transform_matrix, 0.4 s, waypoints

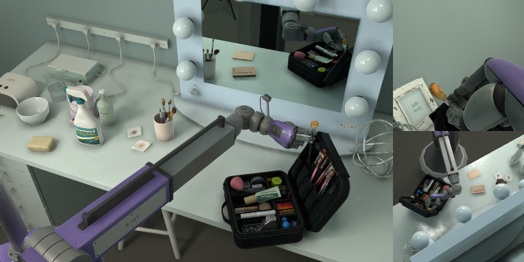R 893 209 251, 90 -27 -35, -14 -93 35, 6, tips 15 36 122, 24 57 122, 6 57 123, -8 29 64, -17 31 57. Camera 174 -710 1290, 25 70 -67, 93 -37 -4
matrix: 0.414 -0.138 0.900 0.893 0.271 -0.925 -0.266 0.209 0.869 0.354 -0.346 0.251; gripper: 0.006; thumb: 0.015 0.036 0.122; index: 0.024 0.057 0.122; middle: 0.006 0.057 0.123; ring: -0.008 0.029 0.064; little: -0.017 0.031 0.057

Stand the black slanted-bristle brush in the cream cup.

matrix: 0.413 -0.138 0.900 0.897 0.271 -0.925 -0.266 0.224 0.869 0.354 -0.345 0.295; gripper: 0.000; thumb: 0.017 0.047 0.118; index: 0.023 0.051 0.120; middle: 0.005 0.052 0.120; ring: -0.008 0.029 0.063
